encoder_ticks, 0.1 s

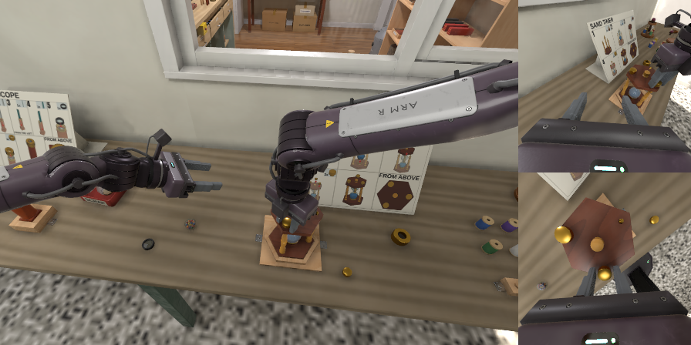R joints 116 9 -126 100 -55 20 38, 452 -26 1006, 0 0 -100, -62 -78 1, 32. L joints 94 78 -112 116 -18 11 -106, 526 174 1072, 49 -70 -53, -82 -58 1, 64. Torso joints 812. Base. Head 6 47. Camera 135 11 1523, 68 7 -73, 10 -99 0
3372,2153,611,3190,1425,2277,2475,32,3121,2936,770,3371,1844,2175,846,64,812,0,0,2048,2116,2582

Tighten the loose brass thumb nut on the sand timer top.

3415,2127,558,3202,1497,2305,2178,32,3121,2935,770,3371,1844,2175,846,64,813,0,0,2048,2116,2581
